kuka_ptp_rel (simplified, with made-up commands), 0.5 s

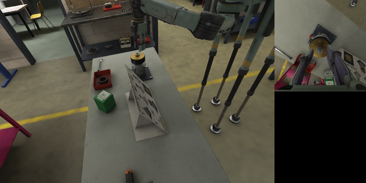R joints -37 104 77 100 77 95 93, 721 -144 217, 9 -5 -99, -36 93 -8, 42. Torso joints 619. Base. Camera 984 651 638, -18 -70 -69, -93 35 -11

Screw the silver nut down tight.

PTP_REL {A1 -10.36, A2 0.85, A3 -5.65, A4 16.55, A5 6.24, A6 -8.96, A7 -21.74}
GRIP(60.5)
